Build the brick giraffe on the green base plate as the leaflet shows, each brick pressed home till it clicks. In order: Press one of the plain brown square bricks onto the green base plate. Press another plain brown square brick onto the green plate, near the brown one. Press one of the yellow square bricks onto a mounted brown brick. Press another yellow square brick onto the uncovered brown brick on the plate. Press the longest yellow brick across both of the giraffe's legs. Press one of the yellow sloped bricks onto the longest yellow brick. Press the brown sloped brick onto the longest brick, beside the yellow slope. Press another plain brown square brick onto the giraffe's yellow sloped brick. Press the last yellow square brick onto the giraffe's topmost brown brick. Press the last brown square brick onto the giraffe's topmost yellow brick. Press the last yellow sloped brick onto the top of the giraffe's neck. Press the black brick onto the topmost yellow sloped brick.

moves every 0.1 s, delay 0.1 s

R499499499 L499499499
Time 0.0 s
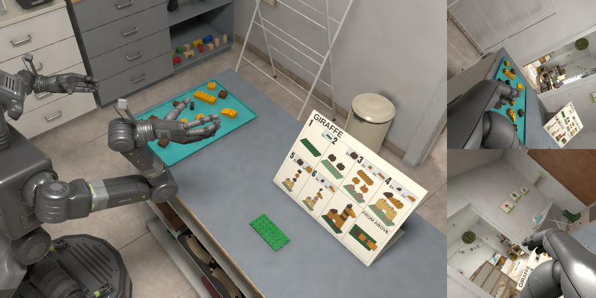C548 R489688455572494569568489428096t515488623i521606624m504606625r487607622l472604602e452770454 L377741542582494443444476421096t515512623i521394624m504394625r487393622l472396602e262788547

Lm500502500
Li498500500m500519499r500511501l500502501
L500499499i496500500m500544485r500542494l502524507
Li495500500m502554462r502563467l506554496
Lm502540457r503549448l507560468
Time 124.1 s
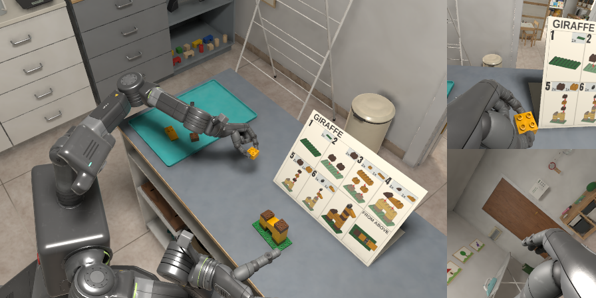C548 R534688337597494525524489404096t515488623i521606624m504606625r487607622l472604602e501770354 L529758475552573455435500424015t515474624i515433625m507455563r490457556l478458551e430734527

L516497445500507500500e535496472
L516497445500506500500e534498470
L516498445500506500500e533498467
L516498445499507499500e531498465
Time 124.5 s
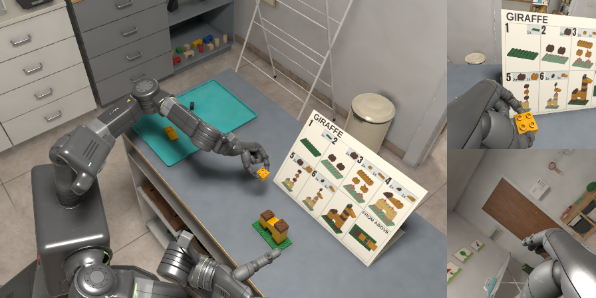C548 R534688337597494525524489404096t515488623i521606624m504606625r487607622l472604602e501770354 L536757452547573451428500431015t515474624i515433625m507455563r490457556l478458551e445732514

L516499445499507499500e529499463
L516501446500506500500e528501460
L515502447500506500500e525501460
L512504456500506499500e519503466
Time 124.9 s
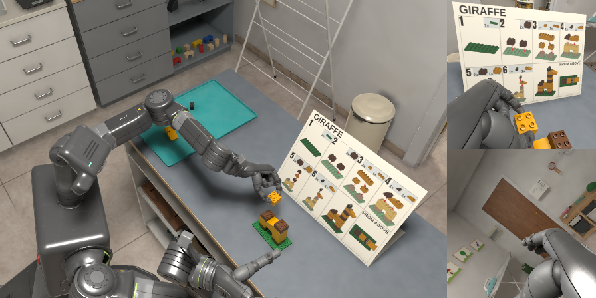C548 R534688337597494525524490404096t515488623i521606624m504606625r487607622l472604602e501770354 L544758428542573446421500438015t515474624i515433625m507455563r490457556l478458551e456732499

L509506468500504499500e513505475
L505505482500502499500e508504484
L501504493500501500500
L499499500
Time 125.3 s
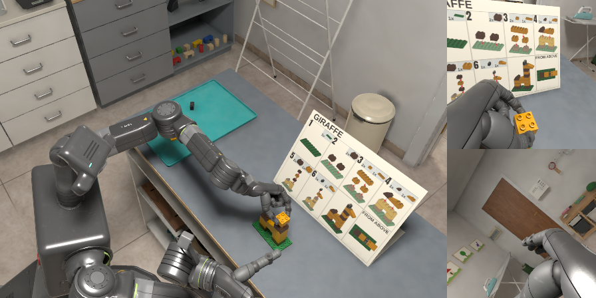C548 R534688337597494525524490404096t515488623i521606624m504606625r487607622l472604602e501769354 L547760416539573444418500442015t515474624i515433625m507455563r490457556l478458551e460733491

hold
hold
hold
hold
L498499502
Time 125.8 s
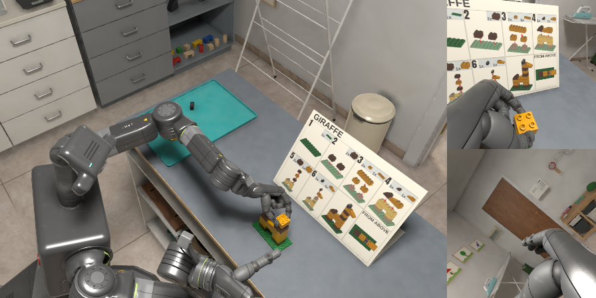C548 R534688337597494525524489404096t515488623i521606624m504606625r487607622l472604602e501769354 L547760416539573444418500443015t515474624i515433625m507455563r490457556l478458551e460733491

L498499503
hold
hold
hold
L499501500499500500500
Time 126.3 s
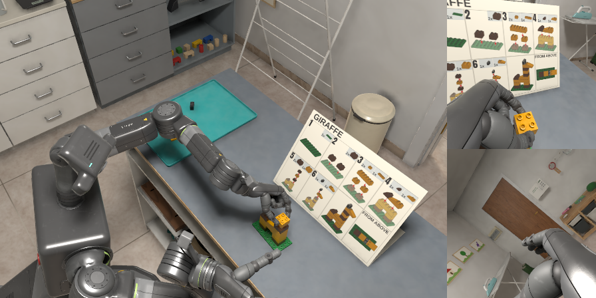C548 R534688337597494525524489404096t515488623i521606624m504606625r487607622l472604602e501769354 L547760417539573444418500443015t515474624i515433625m507455563r490457556l478458551e459733492

L499504499499501500500
L499504500
L499503501
L498503501
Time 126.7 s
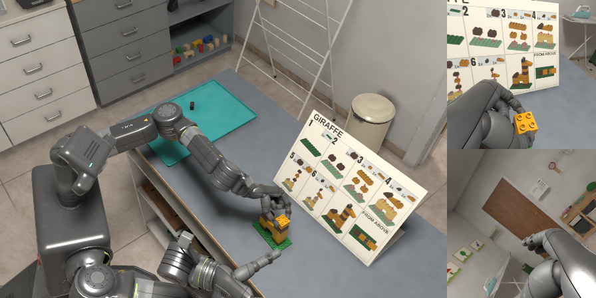C548 R534688337597494525524489404096t515488623i521606624m504606625r487607622l472604602e501769354 L547762416539573443418500443015t515474624i515433625m507455563r490457556l478458551e459734492

L498503500
hold
L499501500
hold
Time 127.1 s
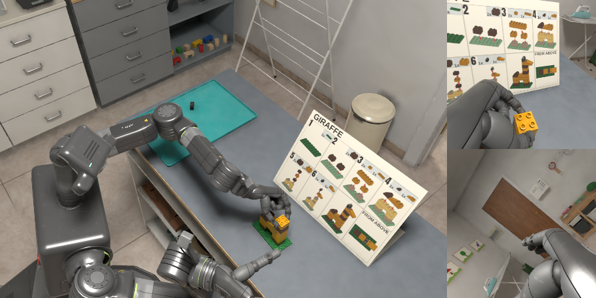C548 R534688337597494525524489404096t515488623i521606624m504606625r487607622l472604602e501770354 L547763416539573443418500443015t516474624i515433625m507455563r490457556l478458551e459735492

hold
L498503500t500479494i503520494r500500501
L498505500t501473491i504526491
L499507501i504526490
L499508500t501473490i504527490r499500499
L499510500i503527490
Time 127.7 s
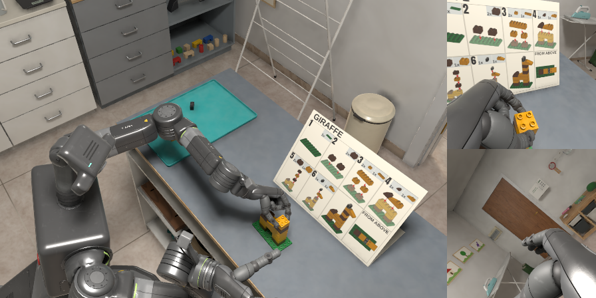C548 R533688337597494525524489404096t515488623i521606624m504606625r487607622l472604602e501770354 L547764417539572443418500443014t517473624i517433625m507455563r490457557l478458551e459736493

L499511500
L499509500
hold
L499506500
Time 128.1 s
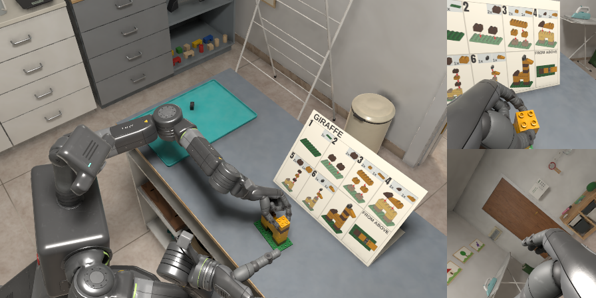C548 R533688337597494525524489404096t515488623i521606624m504606625r487607622l472604602e501770354 L547765417540572443418500443014t518472624i520432626m507455563r489457556l478458551e459737493

L499504500
hold
L499504500
hold
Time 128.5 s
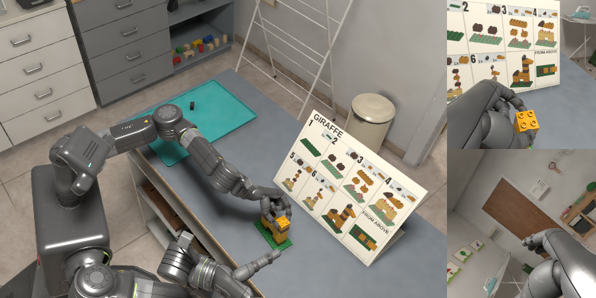C548 R534688337597494525524490404096t515488623i521606624m504606625r487607622l472604602e501770354 L547764417539572443418500443014t517472624i520432625m507455563r489457556l478458551e459737493

hold
L499501500t500486496i499515496
L499499500t501500500i500501500
L499499500t500501500i500499500
L498499500t500501500i501499500
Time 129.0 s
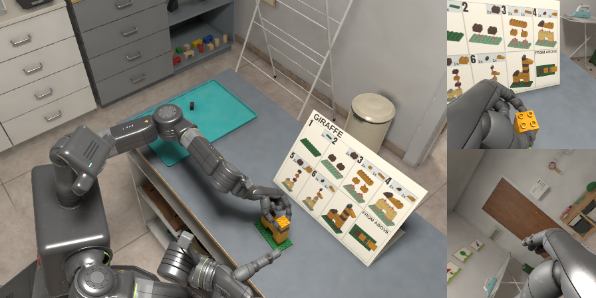C548 R534688337597494525524490404096t515488623i521606624m504606625r487607622l472604602e501770354 L547764417539573443418500443017t518475624i519431626m507455563r489457556l478458551e460736492

Lt500501500i501498500
Lt500502500i501498500
Lt499508500i499492500m500501504r500501504l500500502
Li497493499m500500506l500501503
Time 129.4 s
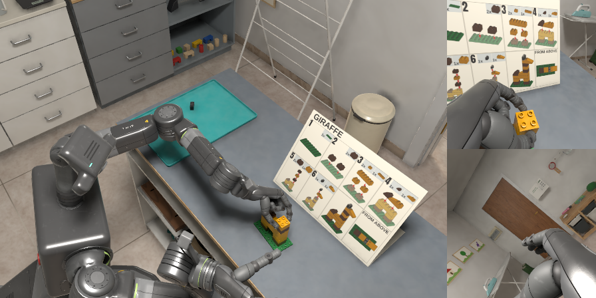C548 R534688337597494525524489404096t515488623i521606624m504606625r487607622l472604602e502769354 L547764416539573443418500443021t517477624i520427626m507455564r489458557l478458551e460736492

Lt498506500i496496499m500500506r500502507l501502506
L499496501i497500500m500500506
L497485503500499500500m500501505r500499503l500500503e499490500
L493476509500497500500i499500500r500500502l500500502e495484506
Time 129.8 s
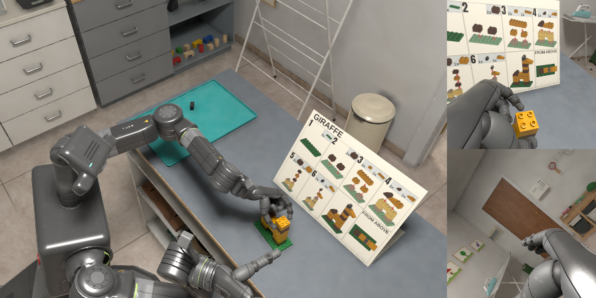C548 R534688337597494525524489404096t515488623i521606624m504606625r487607622l472604602e501769354 L547762417539573444418500443029t515483624i516423626m507456572r490459563l478460557e459735493

L481478524500492500500i499500500r500500502e490485517
L471487538500488500500m500500501r500501502e484490528
L465494547501485500500l501500501e480493533
L465497548501485501500e478495533
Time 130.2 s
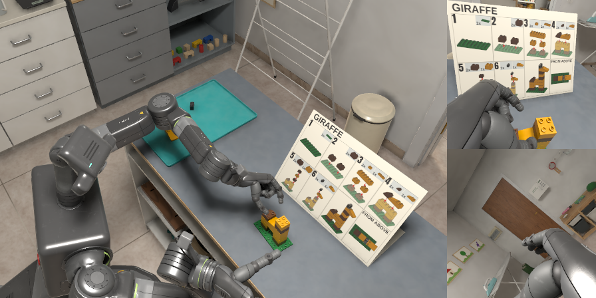C548 R534688337597494525524489404096t515488623i521606624m504606625r487607622l472604602e501769354 L537756430547573450427500431029t515483624i515423626m507456574r490460566l478461559e453729503

L464500548501485501500e477497531
L465500547501485501500e476498530
L465501547501485501500e475497528
L465502547500485502500
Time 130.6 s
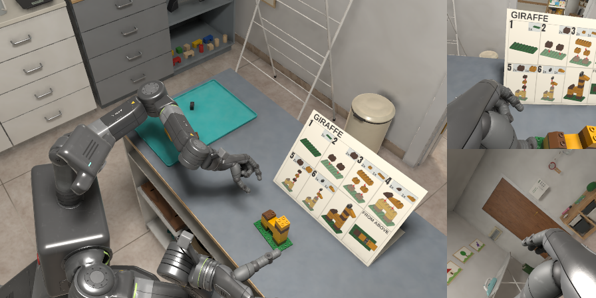C548 R534688337597494525524489404096t515488623i521606624m504606625r487607622l472604602e501770354 L523756450556574462444500417029t515483624i515423626m507456574r490460566l479461559e443728515

L465502548500485501500
L466503547501485501500
L466505547501485502500e472501521
L466505546501484502500e470500522
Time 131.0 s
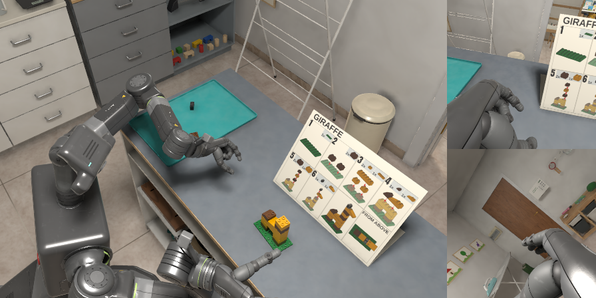C548 R534688337597494525524489404096t515488623i521606624m504606625r487607622l472604602e501770354 L508758472562575477465500406029t515483624i515423626m507456574r490460566l479461559e431729525

L466506546500484501500e468502521
L466507547500485501500e466506520
L466507547500485501500e464507519
L466508546501485501500e464506516
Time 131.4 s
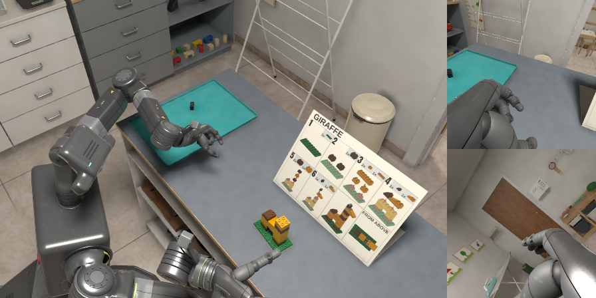C548 R534688337597494525524489404096t515488623i521606624m504606625r487607622l472604602e501770354 L496760489565575489483499401029t515483624i515423626m507456574r490460566l479461559e417731534

L466510546501484501500
L467512545500484502500
L468514544500485502500
L469516543500485501500
